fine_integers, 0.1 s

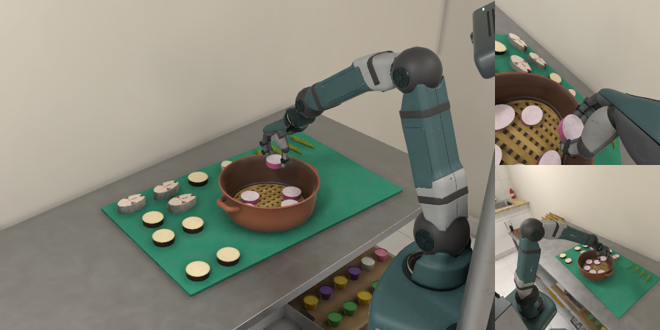R 560 -197 134, -1 0 -100, 92 -39 0, 44, tips 15 16 124, 21 76 125, 4 75 125. Base. Camera -178 1218 1080, 43 -74 -52, -86 -50 0
56004,-19744,13388,-26154,-17390,109,4425,1517,1611,12435,2133,7579,12523,369,7492,12507,0,0,0

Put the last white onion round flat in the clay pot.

57105,-18800,12579,-26008,-17622,-26,2932,1717,2411,12335,2108,7117,12460,376,7232,12451,-15,0,3
